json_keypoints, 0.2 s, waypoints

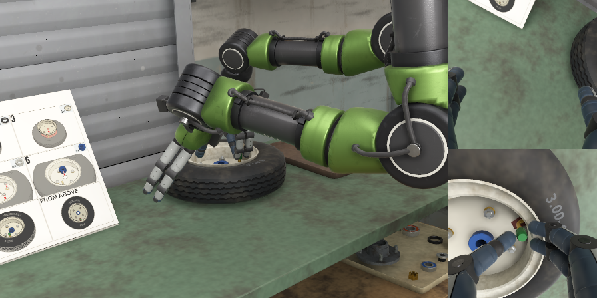R 648 -54 96, -15 5 -99, -93 32 15, 15, tips 0 -16 145, 12 15 147, -12 16 147. L 509 220 152, 59 0 -81, 28 -94 20, 126, tips 0 76 145, 12 -74 147, -12 -74 146. Base. Camera -344 849 505, 72 -63 -29, -66 -75 -4
{"right": {"points": [666.0, -59.8, 214.7, 664.4, -59.8, 93.5, 632.1, -48.7, 98.8], "thumb": [0.0, -16.3, 145.4], "index": [11.5, 15.2, 146.6], "middle": [-11.5, 15.5, 146.5]}, "left": {"points": [438.7, 220.1, 249.6, 529.3, 151.7, 166.8, 488.7, 289.0, 137.8], "thumb": [0.0, 75.6, 145.2], "index": [11.5, -73.9, 146.7], "middle": [-11.5, -73.7, 146.4]}, "base": [0.0, 0.0, 0.000]}

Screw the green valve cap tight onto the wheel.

{"right": {"points": [666.7, -52.2, 215.5, 667.1, -52.1, 94.3, 633.5, -56.6, 99.0], "thumb": [0.0, -16.4, 145.2], "index": [11.5, 15.5, 146.5], "middle": [-11.5, 15.3, 146.6]}, "left": {"points": [438.8, 220.1, 249.5, 529.4, 151.7, 166.7, 488.8, 289.1, 137.7], "thumb": [0.0, 75.7, 144.9], "index": [11.5, -73.6, 146.6], "middle": [-11.5, -73.6, 146.7]}, "base": [0.1, -0.1, 0.000]}
